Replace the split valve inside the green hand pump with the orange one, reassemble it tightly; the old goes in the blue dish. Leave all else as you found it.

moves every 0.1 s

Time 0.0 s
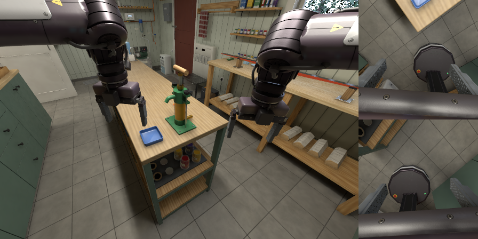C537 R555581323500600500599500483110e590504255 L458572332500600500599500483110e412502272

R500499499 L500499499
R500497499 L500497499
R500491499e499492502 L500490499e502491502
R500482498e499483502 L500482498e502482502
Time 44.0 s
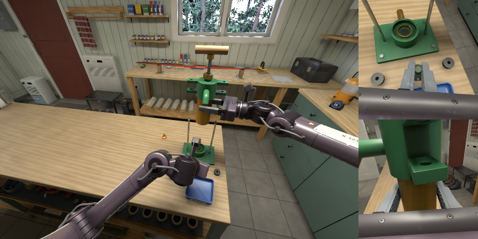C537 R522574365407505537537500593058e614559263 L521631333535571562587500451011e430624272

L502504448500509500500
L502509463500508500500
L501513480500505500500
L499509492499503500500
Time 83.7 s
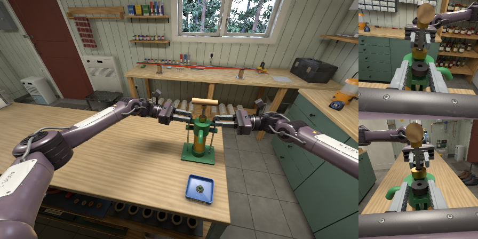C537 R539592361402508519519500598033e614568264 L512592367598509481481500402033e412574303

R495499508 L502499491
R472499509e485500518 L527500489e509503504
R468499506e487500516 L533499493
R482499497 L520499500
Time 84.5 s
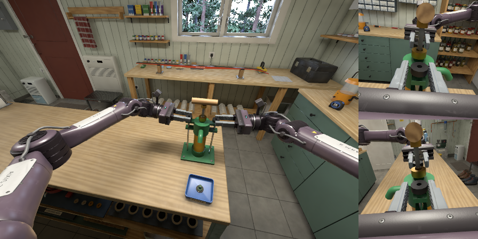C537 R539592361402509519520500598033e614567264 L512592367598509481481500402033e412573303

R494499507 L501499492
R472499509 L527500489
R469499505 L532499493
R482499497 L521499500
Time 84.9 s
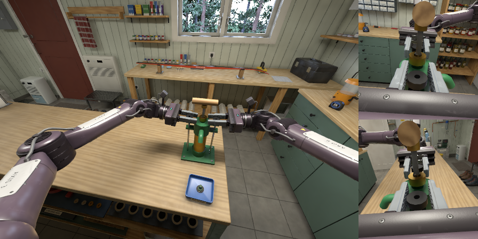C537 R530592363402509519519500598033e611568268 L521592365598509481481500402033e414575303

R504499491 L497499507
R526499489 L472499508
R530499493 L466499506
R517499500 L478499498
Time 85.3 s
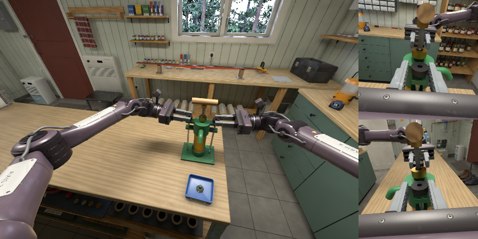C537 R539592361402509519519500598033e614568264 L512592367598509481481500402033e412573303

R495499508 L502499491
R472499509 L526500489
R469499506 L532500492
R482499497500501500500e496497505 L520499500
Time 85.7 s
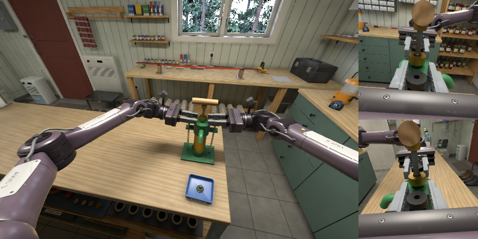C537 R530592363402509519519500598033e611569268 L521592365598509481481499402033e414575303

R504499491e504497496 L496499508
R527499489 L472499508
R530499489 L465499509
R515499492 L479499506
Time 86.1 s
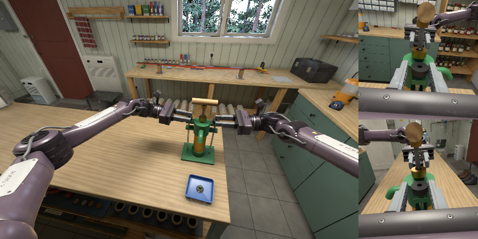C537 R539592361402509520520500598034e615567263 L512593367598509480480499402034e413573303

hold
L498498502
hold
hold
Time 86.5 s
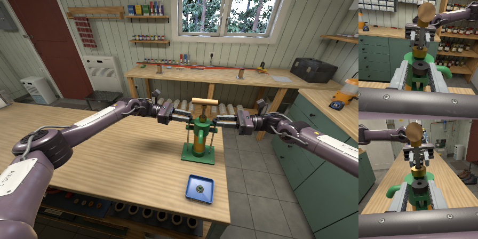C537 R540592360402509520520500598034e615567263 L512593367598509480480499402034e412573303

hold
R498500501 L498498496
R496500507 L500498491
R481500509 L516499489
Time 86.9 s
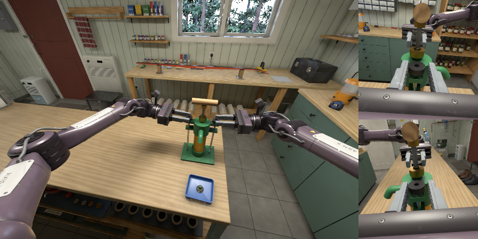C537 R538593362402509519519501598034e614568265 L512592366598509481481500402034e411573302

R467499507 L532500491
R474499502 L528500496
R493499493 L510500504
R517499488 L484499508
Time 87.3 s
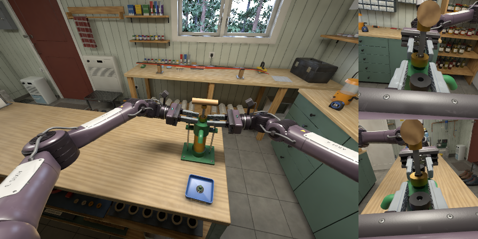C537 R531593362402509519520500598034e612568267 L520593365598509480480499402034e416575304

R532498490 L467498507
R525498496 L470499503
R507498504 L488499495
R483500509 L514500490
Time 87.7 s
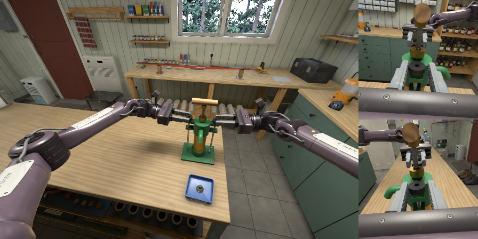C537 R538593362402509518519501598034e614568265 L512592366598509482482500402034e411574302

R466500508 L532500490
R474500501 L528500496
R492499493 L510499504
R517499489 L485499508
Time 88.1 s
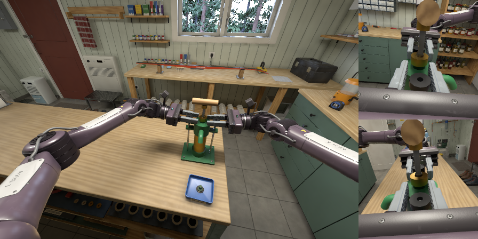C537 R531593362402509519519501598034e612569267 L520593365598509480480499402034e416575304

R533499490 L467498508
R525499495 L471498502
R507500504 L488498495
R484499509 L515500489
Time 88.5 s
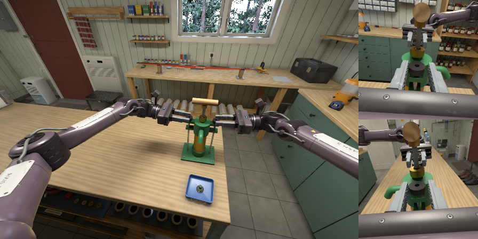C537 R538593362402509518519501598034e614569265 L512592366598509482482500402034e411574302

R468499508e485501517 L533500491
R473499502e491499511 L529500496
R490499493 L510499504
R514499489 L482499508
